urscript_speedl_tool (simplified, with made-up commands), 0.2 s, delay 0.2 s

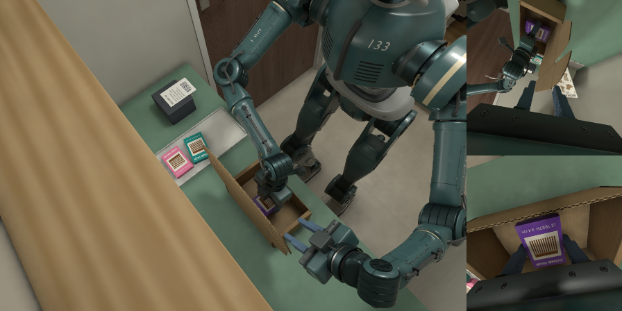R 5 1010 331, -14 98 -11, 60 0 -80, 68. L 62 742 171, -55 61 57, -70 4 -72, 35. Base. Camera 1060, -9 90 44, 99 10 0

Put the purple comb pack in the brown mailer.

right: speedl(in_tool([0.007, -0.002, 0.038, 0.00, 0.00, 0.00]), a=5)
right: rq_move(55)
left: speedl(in_tool([-0.009, 0.011, 0.000, 0.02, -0.02, 0.05]), a=5)
left: rq_move(174)
set_base([0.000, 0.000, 0.00])
